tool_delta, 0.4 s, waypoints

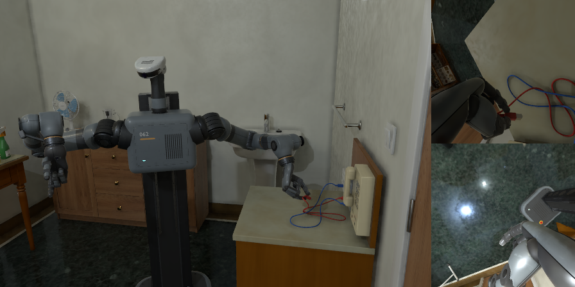R -541 387 997, 26 45 -85, -7 89 45, 41, tips 17 7 124, 27 85 125, 6 44 75, -13 40 67. L 336 543 1209, 77 56 -31, 64 -66 40, 0, tips 16 -35 122, 24 -56 124, 6 -45 63, -14 -43 56. Base. Camera 661, -1 26 97, 100 3 0

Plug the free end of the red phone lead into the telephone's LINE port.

R500500500500500500499t500501500i500499500m500500500r500499500 L490504554488458522500t505484495i499517493m500500500r500500500 B500500500
